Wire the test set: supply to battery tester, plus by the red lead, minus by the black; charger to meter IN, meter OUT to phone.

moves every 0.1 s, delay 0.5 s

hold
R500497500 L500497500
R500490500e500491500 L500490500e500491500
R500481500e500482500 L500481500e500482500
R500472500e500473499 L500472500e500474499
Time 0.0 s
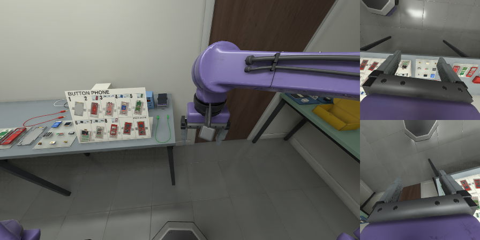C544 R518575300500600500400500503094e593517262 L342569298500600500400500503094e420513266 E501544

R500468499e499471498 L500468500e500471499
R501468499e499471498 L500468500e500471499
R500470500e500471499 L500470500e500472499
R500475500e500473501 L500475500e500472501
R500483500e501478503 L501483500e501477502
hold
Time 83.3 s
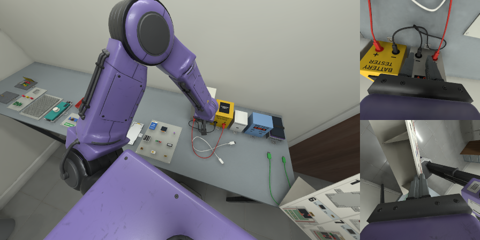C556 R669591215460587470431450448002e620537186 L535639342513592536405500533032e483518307 E532556

L497500499500501500500
hold
L499500500
hold
B500500497
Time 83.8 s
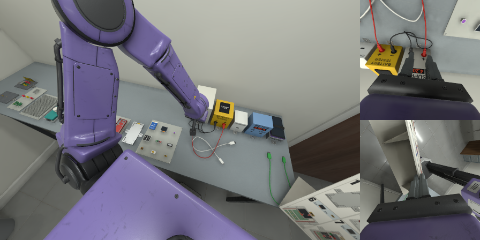C556 R669591215460587470431450448002e620537186 L524630335515593534408500540032e471510304 E532556

B500500488
B500500474
R500499498 B500500459
L501499499 B500500447
R500500496 B500500437
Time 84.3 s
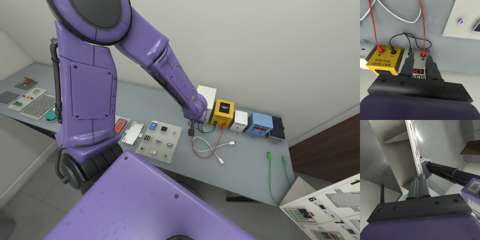C556 R669591215460587470431450448002e620537186 L524630335516593534409500541032e470509304 E532556

L501500499 B500500430
B500500424
L500500499 B500500421
B500500421
R499499499 B500500424
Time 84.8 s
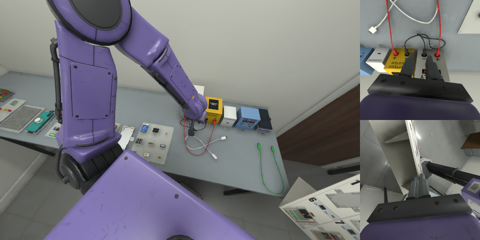C556 R669591214460587470431450448002e621537189 L524630335516593534409500541032e468509303 E532556

B500500429
B500500436
R498498501 B500500445
B500500457
R499498502 L498500501 B500500471
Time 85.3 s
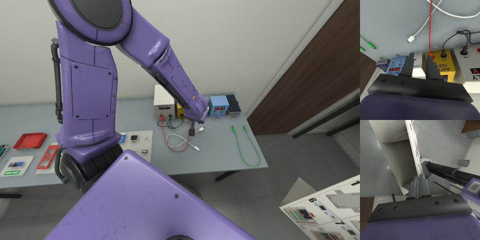C556 R669591214460587470431450448002e620537189 L524630335516593534409500541032e468509303 E532556

B500500485
R499498503 L497500502
R498498503
hold
hold
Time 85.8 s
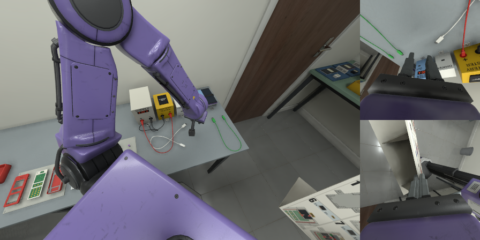C556 R669591214460587470431450448002e620537187 L524630335515593534409500541032e469509304 E532556

L500500499
hold
hold
hold
L492503503500504500505
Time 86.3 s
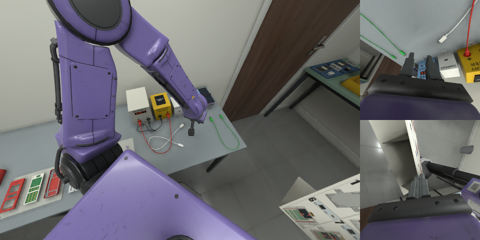C556 R669591215460587470431450448002e620537186 L524630335516593534409500541032e470509303 E532556

L484507506500508500500
L474512510500514500500
L468515512500517500500e473506517
L464518512500519500500e465511524
L464520512500519500500e459516527
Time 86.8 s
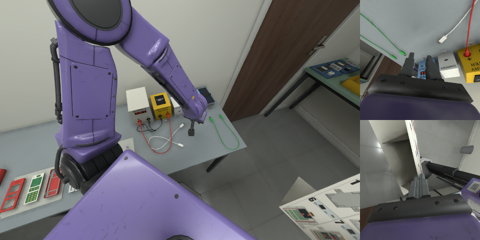C556 R669591215460587470431450448002e620537186 L524630335516593534409500541033e470509304 E532556

L469525510500517500500e461522531
L476528508500513500500e466527531
R500499500 L485525504500508501500e476526526
L492520503e485521519
L497512501e492514512
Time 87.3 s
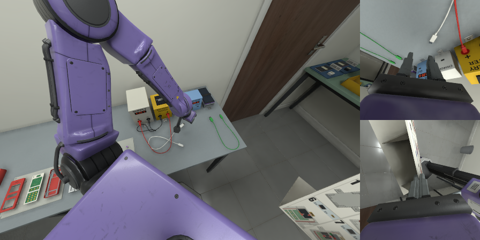C556 R669591215460587470431450448002e620537186 L513635339522593531419500559037e462511309 E532556

L499507500500500500500e496508507
Le499504503
hold
hold
L499509501500501500500
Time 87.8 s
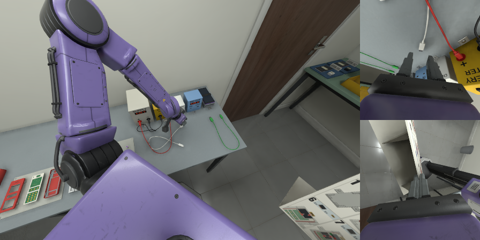C556 R669591215460587470431450448002e620537186 L505645342526593527429500570037e450520320 E532556

L499518501500502500500
L499526501500503500500
L499527501
L499523501
L499517500
L499510500
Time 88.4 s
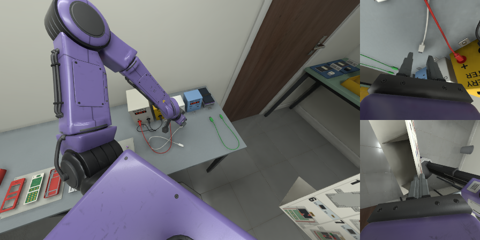C556 R669591215460587470431450448002e620537187 L505646342526593527429500570037e449523322 E532556

hold
hold
hold
L499500500500500499463
hold
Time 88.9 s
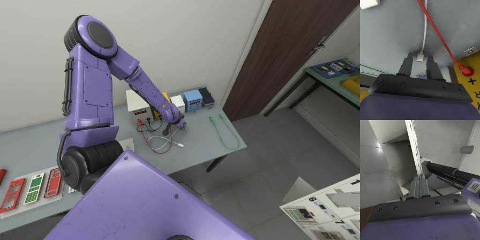C556 R669591215460587470431450448002e620537186 L505656342527593526431500572037e447533329 E532556

hold
hold
L500500500
hold
hold
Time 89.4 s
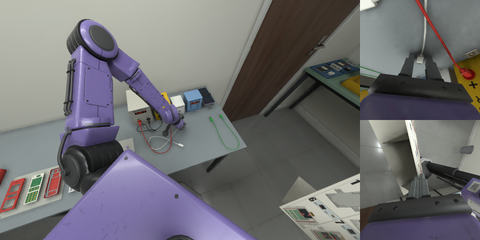C556 R669591215460587470431450448002e620537187 L505658343527593526431500572018e446535330 E532556

L500489501500495500500
L499479501500490500500e508478488
L500476503500485500500e510475486
L500481504500482501500e512480489
L501489506500480501500e511490495
L501494507500480500500e511496498
L501497508500480500500
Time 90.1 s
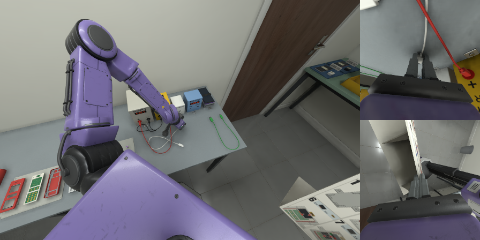C556 R669591215460587470431450448002e620537186 L505656343527593527429500570016e446535329 E532556

L500499507500480500500
L501499507500480500500
L501499506500481500500
L501499506500481500500
L501499507500481500500
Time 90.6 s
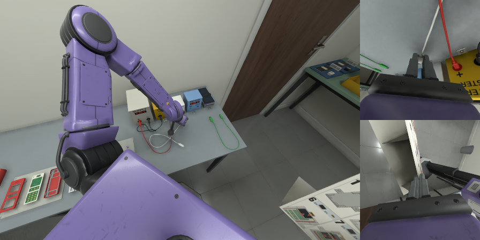C556 R669591215460587470431450448002e620537187 L505650345519593533413500550016e450528326 E532556

L501499507500480500500
L501499507500480500500
L501499506500480500500
L501499505500481500500
L501499506500481500500
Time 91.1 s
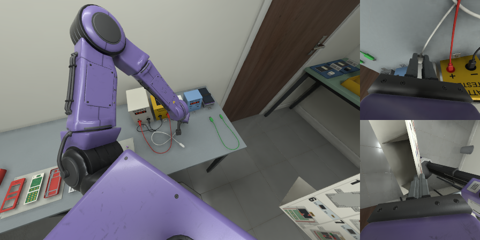C556 R669591215460587470431450448002e620537187 L506650347509593536403500524016e455528326 E532556

L501499506500481500500e512501499
L500499507500481500500e510503500
L500499508500482500500e508503501
L498499512500487500500
L496499515500492500500
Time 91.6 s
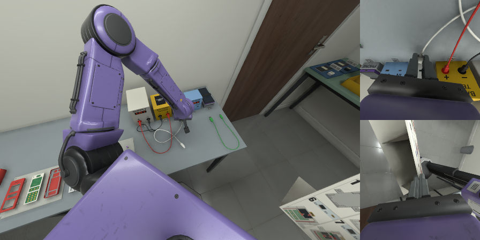C556 R669591215460587470431450448002e620537187 L506649350499593537400500497016e462527325 E532556

L496499513
hold
hold
hold
hold
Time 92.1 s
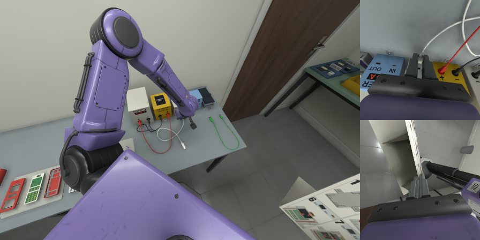C556 R669591215460587470431450448002e620537187 L506649353490593536403500474016e466528324 E532556

hold
L499500500
L499500501
L497500505
L496500509501499500500
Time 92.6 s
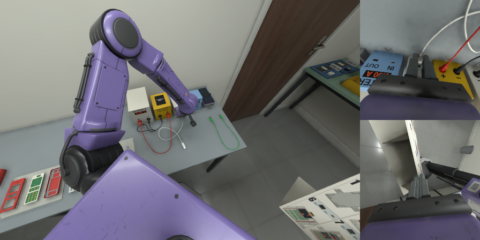C556 R669591215460587470431450448002e620537186 L506649356489593536404500471016e465529325 E532556

L496500510
L496500509
L497500508
L497500508
L497500508501500500500
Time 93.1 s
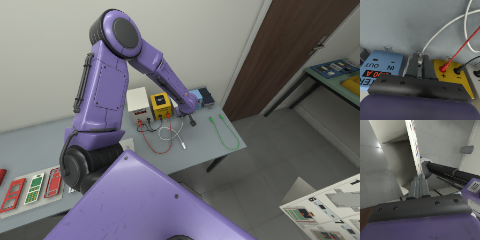C556 R669591215460587470431450448002e620537187 L505649357489593536404500471016e465529325 E532556

L497500509
hold
hold
hold
hold
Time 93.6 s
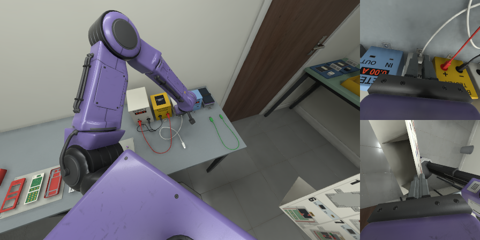C556 R669591215460587470431450448002e620537187 L504649360489593536405500470016e464530326 E532556

hold
L499500505
L498500506
L498500507
hold
hold
